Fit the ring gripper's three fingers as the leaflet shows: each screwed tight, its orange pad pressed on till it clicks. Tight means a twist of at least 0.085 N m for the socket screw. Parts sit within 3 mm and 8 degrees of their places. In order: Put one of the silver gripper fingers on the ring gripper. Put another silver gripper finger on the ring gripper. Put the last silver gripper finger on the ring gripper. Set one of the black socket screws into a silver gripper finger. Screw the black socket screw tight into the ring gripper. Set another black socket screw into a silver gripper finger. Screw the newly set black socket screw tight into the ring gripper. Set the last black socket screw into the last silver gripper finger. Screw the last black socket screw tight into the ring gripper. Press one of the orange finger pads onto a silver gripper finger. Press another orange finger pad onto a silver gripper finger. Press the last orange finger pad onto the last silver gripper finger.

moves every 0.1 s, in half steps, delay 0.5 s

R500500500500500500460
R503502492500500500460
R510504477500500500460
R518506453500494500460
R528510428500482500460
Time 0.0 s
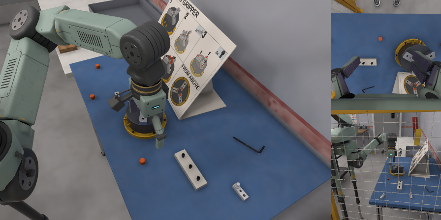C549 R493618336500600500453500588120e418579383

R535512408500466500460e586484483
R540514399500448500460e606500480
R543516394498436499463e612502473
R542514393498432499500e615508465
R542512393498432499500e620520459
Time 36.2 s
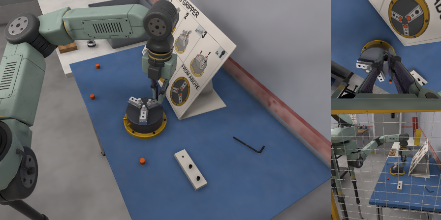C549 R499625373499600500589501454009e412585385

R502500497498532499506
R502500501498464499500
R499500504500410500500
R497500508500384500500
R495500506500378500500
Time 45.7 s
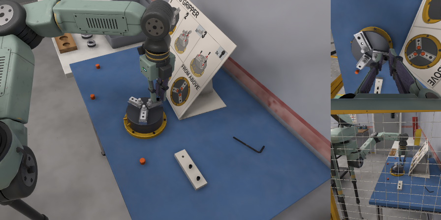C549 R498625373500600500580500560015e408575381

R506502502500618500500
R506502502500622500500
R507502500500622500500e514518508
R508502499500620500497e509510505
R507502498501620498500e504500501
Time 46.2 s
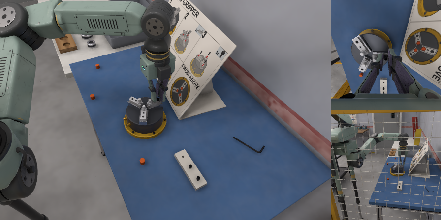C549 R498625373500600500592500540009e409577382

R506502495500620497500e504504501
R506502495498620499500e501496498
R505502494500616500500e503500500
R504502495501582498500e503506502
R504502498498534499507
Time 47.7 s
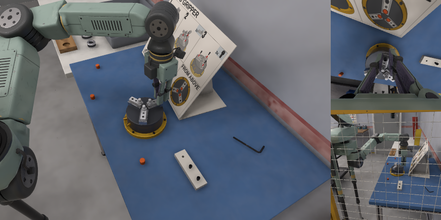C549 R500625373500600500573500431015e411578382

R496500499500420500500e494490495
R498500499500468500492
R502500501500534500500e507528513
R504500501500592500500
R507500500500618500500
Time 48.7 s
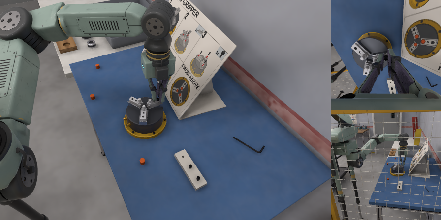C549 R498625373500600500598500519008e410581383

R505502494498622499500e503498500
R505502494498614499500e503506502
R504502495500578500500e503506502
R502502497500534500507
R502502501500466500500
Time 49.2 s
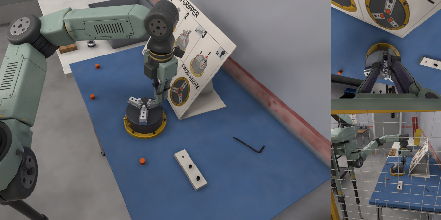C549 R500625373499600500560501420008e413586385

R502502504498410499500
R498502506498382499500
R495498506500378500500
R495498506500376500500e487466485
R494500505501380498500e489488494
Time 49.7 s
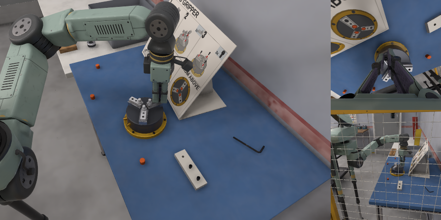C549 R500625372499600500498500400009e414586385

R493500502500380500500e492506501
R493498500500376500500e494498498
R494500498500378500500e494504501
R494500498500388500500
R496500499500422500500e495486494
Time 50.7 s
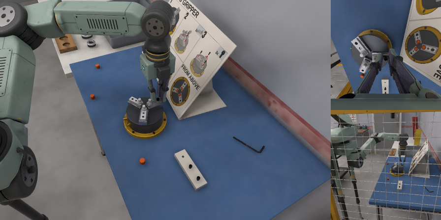C549 R498625373500600500586500551015e408576381

R508502499500622500500
R508502496500622500497e514514505
R506502495500622500500e508508503
R506502495498620499500e503500500
R505502494498622499500e504504501
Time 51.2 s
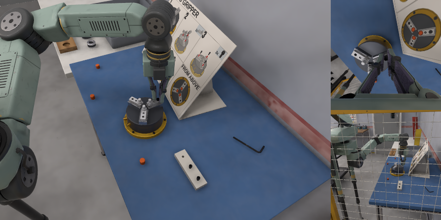C549 R498625373500600500600500496008e410581383

R503502492498614499500e501494498
R504502495500582500500e498494499
R502502497500534500507
R502502501498466499500
R502502504498410499500
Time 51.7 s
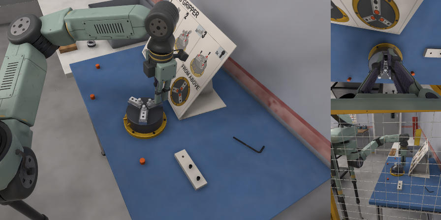C549 R500625372500600500541500409008e413586385

R498500506500382500500
R495498506500376500500e485462483
R495498506500376500500e489484491
R494500505500380500500e492494497
R493500502500380500500e493500500
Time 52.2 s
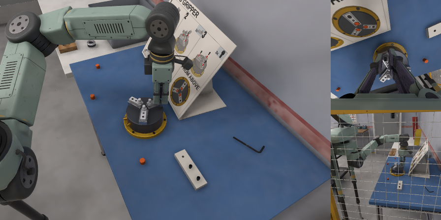C549 R500625372500600500514500401015e413584385

R493500500500378500500e494502501
R494500498500378500500e494498498
R494500498500386500500e496506502
R496500499502420501500e499510504
R498500499500460500500
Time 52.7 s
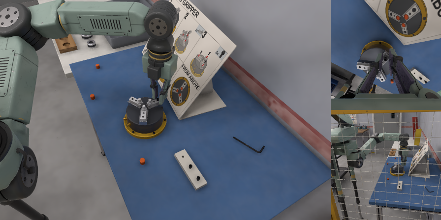C549 R499625373500600500598500480015e410577382

R500500500500486500500
hold
R500500500
hold
R500500500500508500492
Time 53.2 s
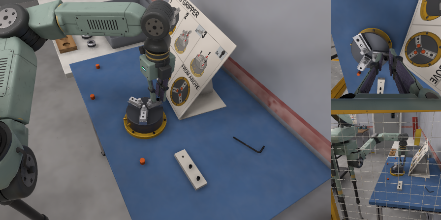C549 R498625373500600500581500559015e409578382

R502500501500550500500
R504500501500594500500
R506502502500616500500
R507502500500622500500
R508502499500622500500e512516507
R507502498500620500497e509504502
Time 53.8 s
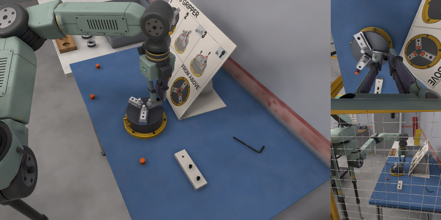C549 R498625373500600500581500559015e409578382

R508502496500624500500e506496499
R506502495500624500500e504502501
R505502494498622499500e501496498
R505502494498614499500e503508502
R504502495498578499500e503508502
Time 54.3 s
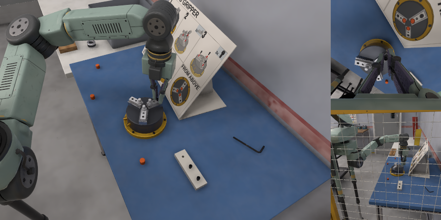C549 R499625373500600500593500464008e412586385

R502502497498534499507
R502502501501466498500e492476491
R502502504501410498500
R498498506500384500500
R495498506498376499500e487464485
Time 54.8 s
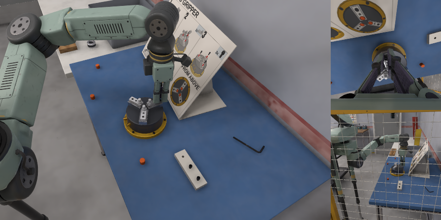C549 R500625372499600500511500401008e414586385

R495500506500378500500e489486494
R495500504500380500500e492494497
R494500501500378500500e491498498
R493500500500378500500e492504501
R493498500500378500500e493500500
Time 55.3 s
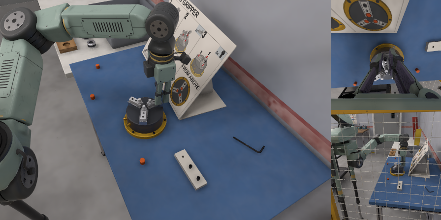C549 R500625372500600500547501411015e412579383

R493500500500384500500e496506502
R496500499500420500500e498508503
R498500499500468500492
R502500501500534500500
R504500501500590500500
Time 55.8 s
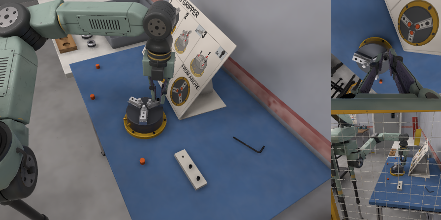C549 R498625373500600500600500502015e410577382

R509502502500616500500
R507502500500624500500e514528511
R508502499500622500500e512516507
R507502498500622500497e509512505
R506502495500622500500e506504502
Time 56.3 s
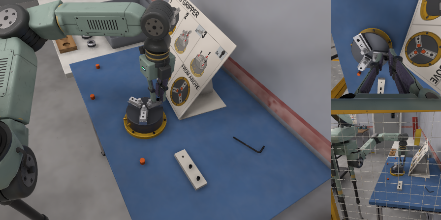C549 R498625373500600500592500540009e410581383

R506502495500620500500e504502501
R505502494498622499500e503498500
R503502492498616499500e503508502
R502502494498582499500e503508502
R502502497500532500507e498496499
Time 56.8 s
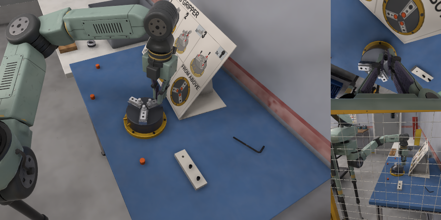C549 R499625373499600500582500443008e413586385

R503502500500466500500
R500500503500408500500
R497500508498382499500
R495500506500378497500
R495500506500378500500e489480491
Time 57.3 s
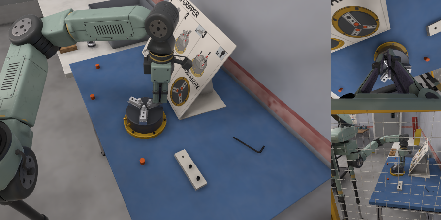C549 R500625372500600500495500400008e414586385

R495498504500376500500e492494497
R495500504500380500500e494504501
R493500502500380500500e494506501
R493500500500380500500e491498498
R494500498500384500500e496506502
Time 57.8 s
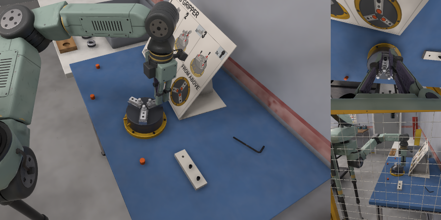C549 R500625372500600500564500423015e411578382

R495500496500418500500e499510504
R498500499500466500492
R502500501500534500500
R506500502500590500500
R507502500500616500500
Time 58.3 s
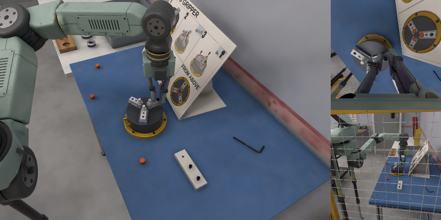C549 R498625373500600500597500524015e409577382

R507500500500624500500e517526511
R508500499500622500500e511514506
R507500498500622500497e507500500
R508500496500620500500e507500500
R506500495500624500500e504500501
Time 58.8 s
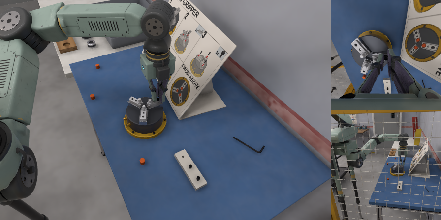C549 R498625373500600500598500519008e411584385

R505500494498620499500e504502501
R505500494498616499500e506514505
R505500494498580499500e505512504
R502500497500532497507e498496499
R503500500500466497500
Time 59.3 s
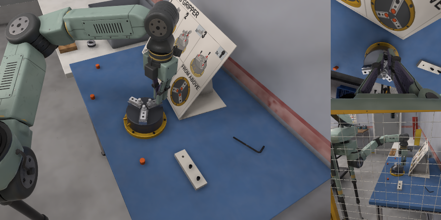C549 R499625373499600500568501427008e413585385

R500500503500410500500
R498500506500384500500
R495500506500378500500
R495500506500378500500e489482491
R494500505500378500500e491498498
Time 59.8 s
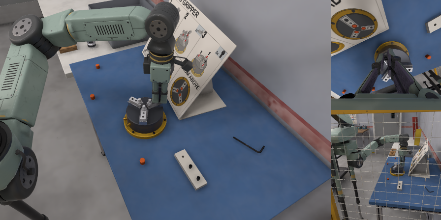C549 R500625372500600500495500400009e414586385

R495500504498378499500e492504501
R494500501500380500500e490496497
R494500498500378500500e494498498
R492500497500386500500e493500500
R494500498500422500500e496506502
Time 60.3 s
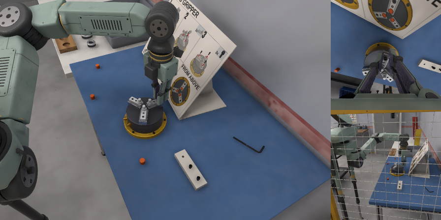C549 R499625373499600500580501440015e411577382

R498500499500462500500e502510504
R500500500500484500500
hold
hold
hold
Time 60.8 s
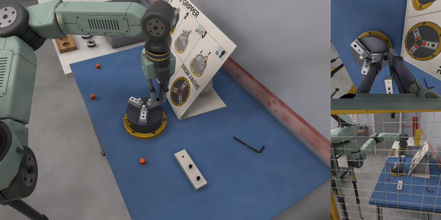C549 R498625373500600500589500545015e409577382

R500500500500502500485
hold
hold
hold
hold
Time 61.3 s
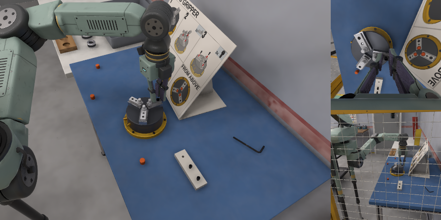C549 R497625373500600500580500561015e409578382

R500500500
hold
hold
R502500501500524500500
R502500501500550500500
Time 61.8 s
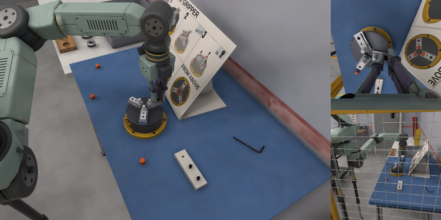C549 R498625373500600500580500560008e409578382

R503500502500562500500
R504500501500562500500
R504500501500562500500e511528511
R504500501500558500500
R503500500500544500500
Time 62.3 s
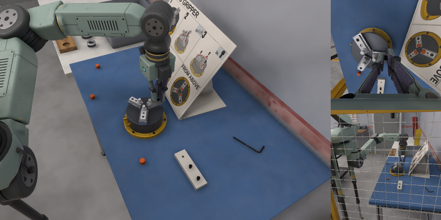C549 R498625373500600500587500550008e409579382

R500500500500480500500
hold
hold
R500500500
hold
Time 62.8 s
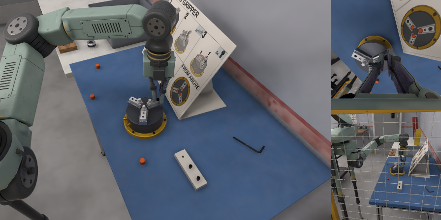C549 R498625373499600500600501498008e412585385

R500500500500510500500
R502500501501528498500
R503500502501542498500
R503500502501548498500
R504500501500548500500e500492497
R503500500500548500500
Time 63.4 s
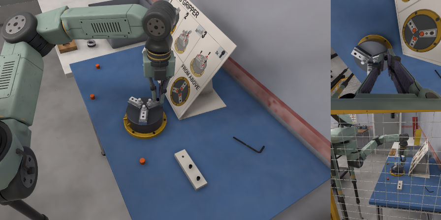C549 R498625373499600500599501511008e411584385

R503500500500538500500e498496499
R503500500500520500500
hold
hold
R500500500500502497510
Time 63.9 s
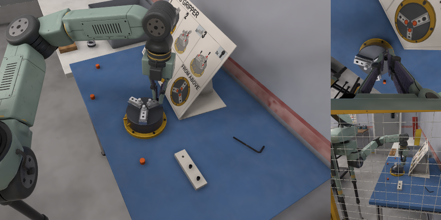C549 R499625373500600500597500477008e412585385

R500500500500502497507
R500500500500500500500
hold
R500498500
R500486500
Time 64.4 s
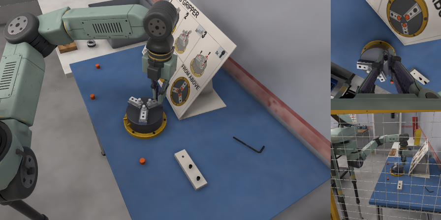C549 R499625373500600500592500461008e412585385

R501470498
R508456486500504500500
R516454467500512500512
R532474439500530500500
R543498414500548500500
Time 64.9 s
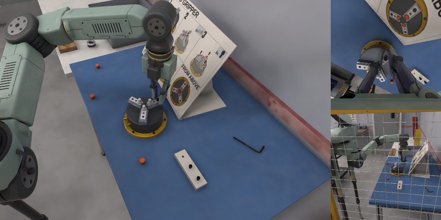C549 R499625373500600500592500460016e412585385

R551518401500562500500
R551526398500566500500
R551530401500564500500
R551532398500566500500
R551534401498564499500e592528485
